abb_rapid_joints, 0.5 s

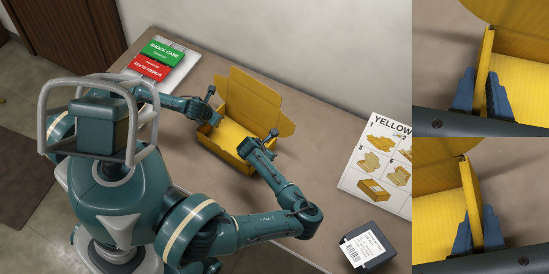R joints 64 34 -92 100 32 -69 -100, 522 -116 35, 54 0 -84, -1 -100 0, 9. L joints 57 33 -81 101 29 -75 -108, 525 116 46, 55 2 -83, -1 -100 -3, 16. Torso joints 383. Base. Camera -171 -498 1366, 38 37 -84, 65 -76 -4
T_ROB_R: MoveAbsJ [64.2,33.6,-92.4,100.4,32.4,-69.1,-100.1], vmax, fine, tool0;
T_ROB_R: g_MoveTo 9.2;
T_ROB_L: MoveAbsJ [56.8,32.7,-81.3,100.9,28.8,-75.2,-108.2], vmax, fine, tool0;
T_ROB_L: g_MoveTo 15.7;
Set_torso [382.6];
Set_base [0.0,0.0,0.0];

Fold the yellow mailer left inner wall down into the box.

T_ROB_R: MoveAbsJ [63.6,33.2,-92.7,100.0,30.8,-69.0,-98.8], vmax, fine, tool0;
T_ROB_R: g_MoveTo 0.0;
T_ROB_L: MoveAbsJ [56.0,32.1,-82.4,99.2,27.2,-74.3,-108.1], vmax, fine, tool0;
T_ROB_L: g_MoveTo 15.2;
Set_base [0.1,0.0,0.0];
